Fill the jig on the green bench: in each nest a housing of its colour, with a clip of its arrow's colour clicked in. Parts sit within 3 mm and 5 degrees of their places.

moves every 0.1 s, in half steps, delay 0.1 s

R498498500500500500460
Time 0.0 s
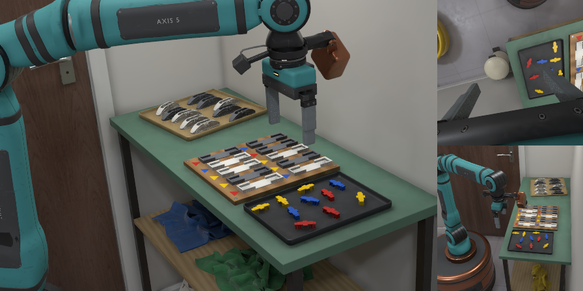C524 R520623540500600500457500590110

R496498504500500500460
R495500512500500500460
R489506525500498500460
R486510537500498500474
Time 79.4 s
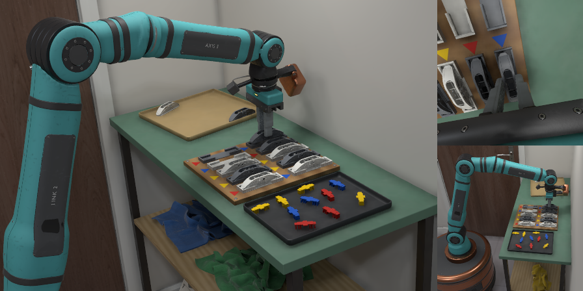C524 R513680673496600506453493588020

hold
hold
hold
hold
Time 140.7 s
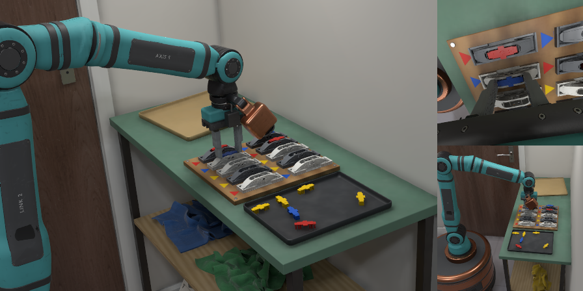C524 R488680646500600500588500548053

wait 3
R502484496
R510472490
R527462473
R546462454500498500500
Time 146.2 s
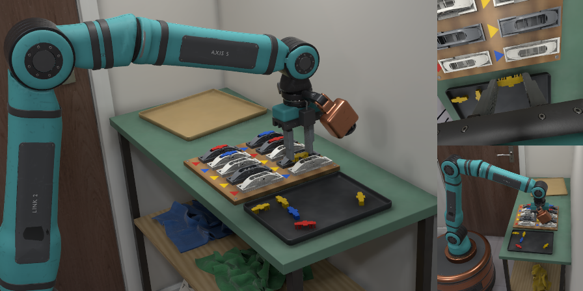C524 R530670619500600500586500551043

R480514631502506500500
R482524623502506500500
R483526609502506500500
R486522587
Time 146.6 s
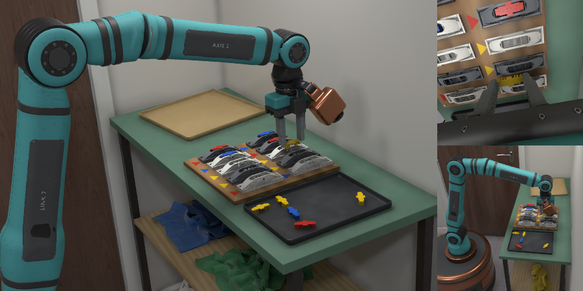C524 R527672639500600499588500548043

R489518563
R494510536
hold
R498500506
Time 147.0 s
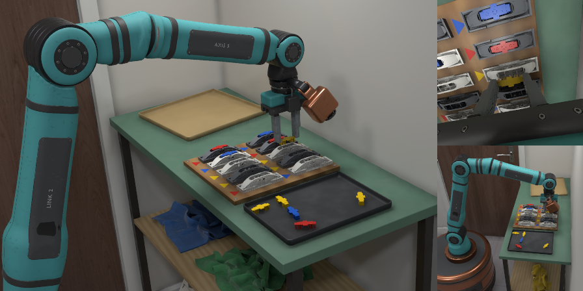C524 R525675651500600500589500546043

hold
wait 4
R500498496
hold
hold
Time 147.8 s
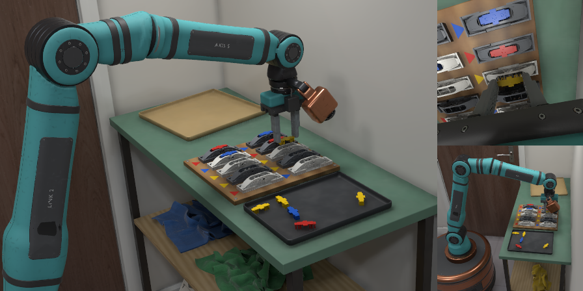C524 R525675652500600500589500546043

hold
hold
R500504498
R500510498
R500514498
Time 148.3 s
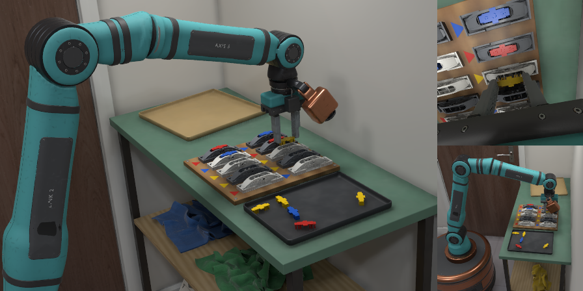C524 R525676652500600500589500546043

R498516498
R498514498
R498512498
hold
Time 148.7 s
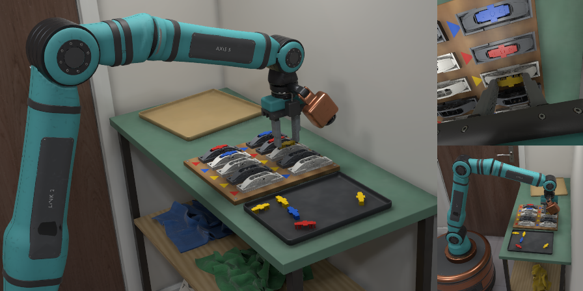C524 R525679651500600500589500546043

hold
hold
hold
R498516500
R498530500
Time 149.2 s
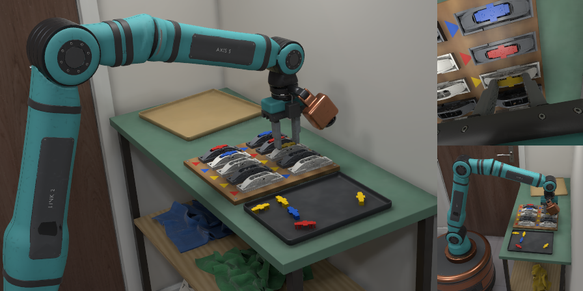C524 R526679651500600500589500546043

R498532500
R500528500
R500510498
R500492498
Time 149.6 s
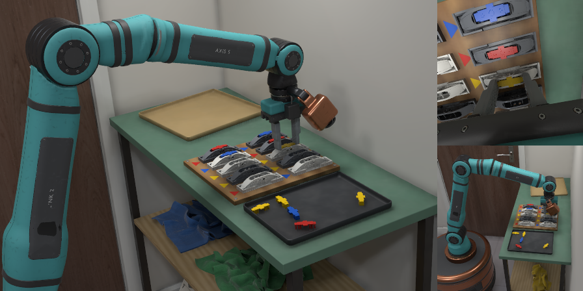C524 R525680652501600500589499546043

R500488498
hold
R498488498
hold
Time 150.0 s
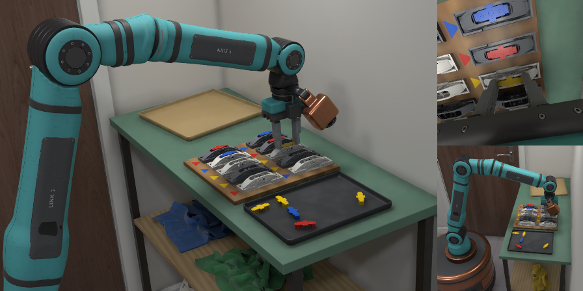C524 R526680652500600500589500546043

hold
R498496498
hold
R498500498
R498504498
R500506498
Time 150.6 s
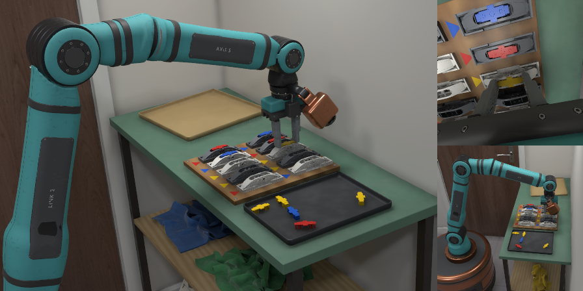C524 R525679652500600500589500546043

R500506498
R500502498500500500510
hold
hold
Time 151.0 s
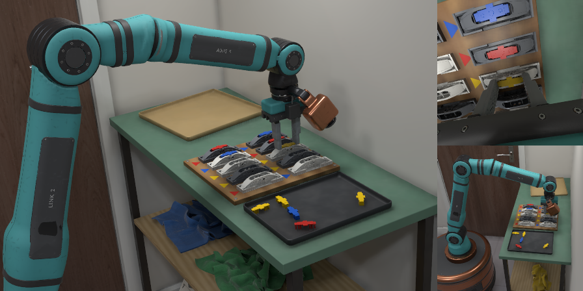C524 R526680652500600500589500546044

hold
R498498500
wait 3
R502484494500498500500
R505470488500492500500
R514462467500482500500
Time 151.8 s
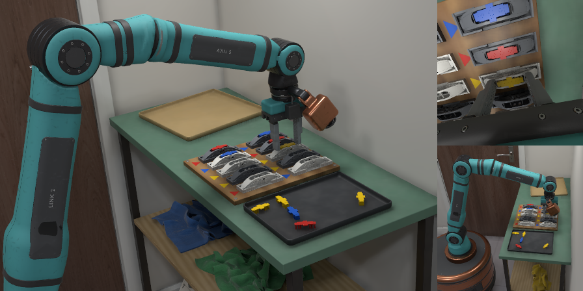C524 R526680652500600500588500547053

R527462445500470500500
R542468416500458500500
R557474393500450500500
R566482373500444500500
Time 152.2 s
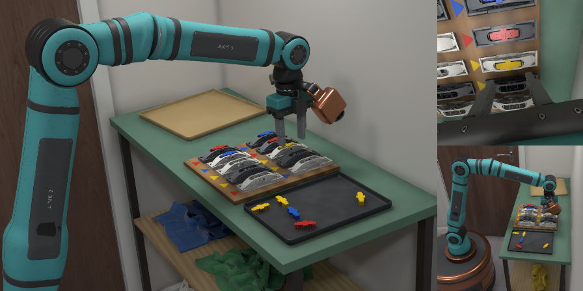C524 R529675645500600500582500558053

R573490356500440500500
R579496346500438500500
R583502342500436500500
R581514346500438498500
